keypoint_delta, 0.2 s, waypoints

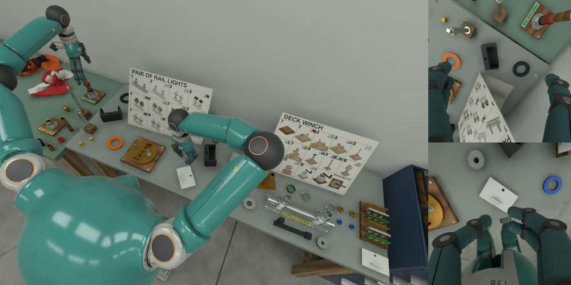R -53 764 436, 5 100 0, 82 -4 -57, 22, tips 0 -20 145, 12 19 146, -12 19 146. L -528 671 808, 0 100 0, -11 0 99, 126, tips 0 75 145, 12 -74 147, -12 -74 147. Base. Camera 954, 7 83 56, 100 -9 0

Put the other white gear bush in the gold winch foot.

R548485475502500498492500500t500500500i500500500m500500500 L500500500501499500500500500
